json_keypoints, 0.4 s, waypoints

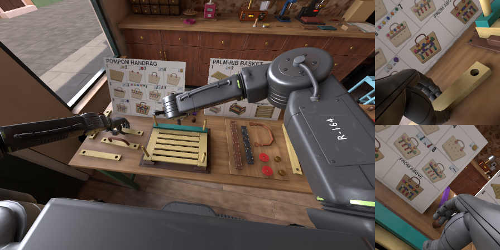R 497 78 112, 0 -2 -100, 100 -8 0, 38, tips 12 14 105, 18 64 106, 3 64 105, -11 65 102, -23 65 91. L 470 377 13, 0 0 -100, -99 13 0, 22, tips 13 -22 105, 18 -56 106, 4 -56 105, -10 -56 103, -24 -52 92. Base. Camera 127 10 568, 59 6 -80, 10 -99 0
{"right": {"points": [496.8, 80.4, 231.7, 468.4, 80.7, 111.6, 526.0, 76.1, 111.9], "thumb": [12.2, 13.8, 104.6], "index": [18.1, 64.3, 105.7], "middle": [3.2, 64.0, 104.8], "ring": [-10.7, 64.8, 102.3], "little": [-23.2, 65.0, 91.5]}, "left": {"points": [470.4, 377.3, 132.7, 449.5, 380.0, 12.7, 490.7, 374.7, 12.6], "thumb": [12.6, -21.7, 104.5], "index": [17.9, -55.7, 105.6], "middle": [3.8, -56.0, 105.4], "ring": [-10.1, -55.8, 102.6], "little": [-23.5, -52.4, 91.6]}, "base": [0.0, 0.0, 0.000]}

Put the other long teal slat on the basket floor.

{"right": {"points": [502.7, -30.8, 287.1, 475.7, -22.5, 166.8, 530.3, -42.9, 167.3], "thumb": [12.3, 13.8, 104.6], "index": [18.1, 64.9, 105.7], "middle": [3.2, 64.5, 104.8], "ring": [-10.6, 65.3, 102.2], "little": [-23.1, 66.0, 91.4]}, "left": {"points": [470.3, 377.2, 132.5, 456.7, 379.0, 12.6, 483.2, 375.6, 12.5], "thumb": [13.5, -34.9, 101.8], "index": [17.5, -47.7, 103.6], "middle": [3.1, -53.4, 104.5], "ring": [-10.6, -53.6, 102.2]}, "base": [0.0, 0.1, 0.000]}
